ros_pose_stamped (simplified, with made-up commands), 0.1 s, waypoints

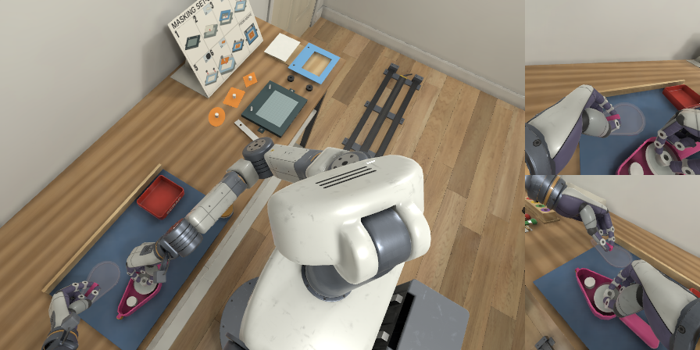R 411 145 853, -14 38 -91, 94 35 0, 6, tips 16 31 124, 16 62 125, 6 44 70, -10 40 62, -21 40 55. L 497 232 881, 1 -68 -73, -100 -1 0, 0, tips 16 -38 125, 15 -60 126, 7 -44 65, -10 -42 58, -22 -41 52. Base. Camera 120 156 1789, 18 -45 -88, -85 -52 9
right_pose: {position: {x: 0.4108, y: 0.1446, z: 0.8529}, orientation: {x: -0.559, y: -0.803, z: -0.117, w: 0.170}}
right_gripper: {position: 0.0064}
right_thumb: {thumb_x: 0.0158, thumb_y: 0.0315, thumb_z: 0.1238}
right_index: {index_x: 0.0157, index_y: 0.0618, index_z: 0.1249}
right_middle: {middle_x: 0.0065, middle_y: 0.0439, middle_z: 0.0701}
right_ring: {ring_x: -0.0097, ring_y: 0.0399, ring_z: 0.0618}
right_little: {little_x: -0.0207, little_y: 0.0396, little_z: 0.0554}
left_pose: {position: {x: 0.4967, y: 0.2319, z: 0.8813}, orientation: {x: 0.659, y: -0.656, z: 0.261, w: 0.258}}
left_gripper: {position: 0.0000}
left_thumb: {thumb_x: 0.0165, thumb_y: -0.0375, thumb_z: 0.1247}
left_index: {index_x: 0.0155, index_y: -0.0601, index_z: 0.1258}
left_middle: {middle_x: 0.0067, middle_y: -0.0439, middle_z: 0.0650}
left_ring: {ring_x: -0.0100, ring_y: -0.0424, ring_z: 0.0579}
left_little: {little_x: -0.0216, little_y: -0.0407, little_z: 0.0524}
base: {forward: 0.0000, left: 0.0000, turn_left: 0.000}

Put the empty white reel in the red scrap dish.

right_pose: {position: {x: 0.4266, y: 0.1191, z: 0.8829}, orientation: {x: -0.559, y: -0.802, z: -0.121, w: 0.171}}
right_gripper: {position: 0.0000}
right_thumb: {thumb_x: 0.0159, thumb_y: 0.0355, thumb_z: 0.1229}
right_index: {index_x: 0.0157, index_y: 0.0568, index_z: 0.1239}
right_middle: {middle_x: 0.0065, middle_y: 0.0439, middle_z: 0.0661}
right_ring: {ring_x: -0.0098, ring_y: 0.0399, ring_z: 0.0588}
right_little: {little_x: -0.0206, little_y: 0.0408, little_z: 0.0526}
left_pose: {position: {x: 0.4964, y: 0.2319, z: 0.8816}, orientation: {x: 0.660, y: -0.656, z: 0.259, w: 0.258}}
left_gripper: {position: 0.0009}
left_thumb: {thumb_x: 0.0155, thumb_y: -0.0445, thumb_z: 0.1227}
left_index: {index_x: 0.0166, index_y: -0.0527, index_z: 0.1236}
left_middle: {middle_x: 0.0067, middle_y: -0.0439, middle_z: 0.0660}
left_ring: {ring_x: -0.0100, ring_y: -0.0424, ring_z: 0.0589}
left_little: {little_x: -0.0212, little_y: -0.0407, little_z: 0.0525}
base: {forward: -0.0001, left: -0.0002, turn_left: 0.001}
